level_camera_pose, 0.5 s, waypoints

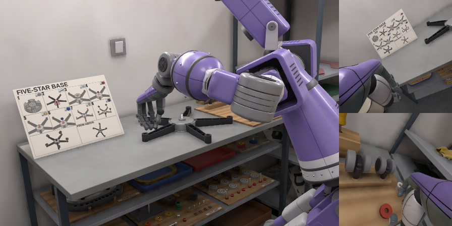R 498 531 2056, 0 100 0, 8 0 100, 27, tips 16 18 106, 16 76 107, 6 44 75, -10 40 66. L -62 360 1069, 0 100 0, 74 0 -67, 0, tips 14 -41 123, 22 -50 125, 4 -50 125, -13 -51 122. Base. Camera 582, -1 29 96, 100 4 0
R624633764500600500508500600027t500500500i500500500m500500500r500500500 L484590517500600500574500433000t500500500i500500500m500500500r500500500 B500500500

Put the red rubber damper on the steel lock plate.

R623643764500600500508500600027 Lt501498499i500503499m500501499
